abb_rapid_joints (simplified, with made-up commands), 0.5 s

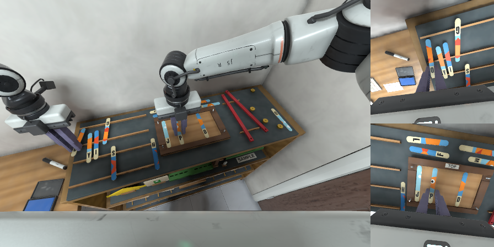R joints 101 5 -113 89 -78 69 -116, 426 22 46, 0 0 -100, 27 -96 0, 19. L joints 87 78 -96 111 91 -87 43, 361 388 45, -13 -3 -99, 19 -98 1, 14. Torso joints 322. Base. Head 0 54. Camera 143 0 488, 58 0 -81, 0 -100 0
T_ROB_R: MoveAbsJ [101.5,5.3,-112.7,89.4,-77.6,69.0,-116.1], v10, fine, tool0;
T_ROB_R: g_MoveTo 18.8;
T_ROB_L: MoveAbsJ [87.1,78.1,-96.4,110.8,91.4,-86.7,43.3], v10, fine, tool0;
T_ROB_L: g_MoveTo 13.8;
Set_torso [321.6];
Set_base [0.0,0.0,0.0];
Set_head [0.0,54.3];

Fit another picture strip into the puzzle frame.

T_ROB_R: MoveAbsJ [104.8,9.6,-113.8,86.5,-73.3,70.4,-105.4], v150, fine, tool0;
T_ROB_R: g_MoveTo 25.8;
T_ROB_L: MoveAbsJ [91.1,66.4,-96.0,116.2,93.2,-88.0,61.3], v200, fine, tool0;
T_ROB_L: g_MoveTo 0.0;
Set_torso [320.0];
Set_base [-0.2,0.0,0.0];
Set_head [-0.2,54.2];
